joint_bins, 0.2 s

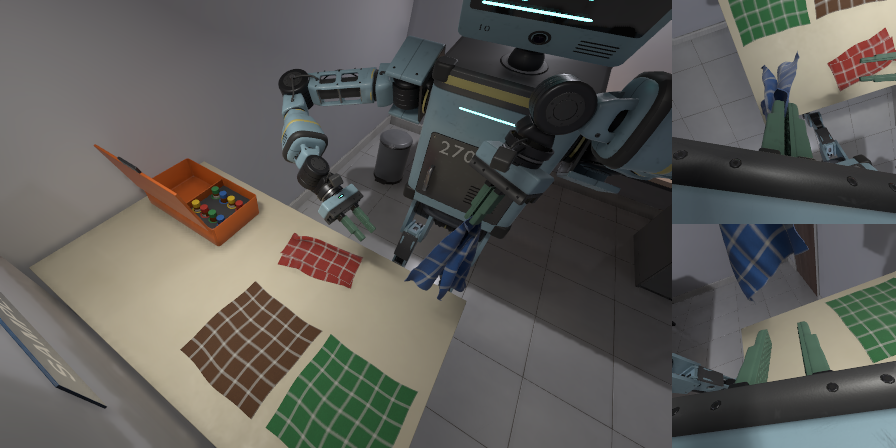R joints 69 71 -84 120 141 -28 -78, 372 -155 243, 18 92 -36, 98 -19 -1, 30. L joints 130 27 -95 109 -71 81 51, 387 52 443, 23 -13 -97, -50 -86 -1, 3. Torso joints 518. Base. Camera 855 31 831, -58 -33 -74, -54 84 6

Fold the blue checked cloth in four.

129 111 134 105 145 110 114 70 128 128 128 128 128 128 128 1 128 128 128 128
